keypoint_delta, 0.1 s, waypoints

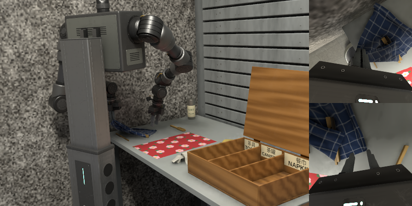R -32 580 2138, -19 97 14, 59 0 81, 36. L -282 541 2121, 2 99 11, 98 0 -19, 3. Base. Camera 639, -1 21 98, 100 6 0

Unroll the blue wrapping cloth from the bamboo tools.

R503504516498500498494501501 L500500500505501499497501501 B500500500
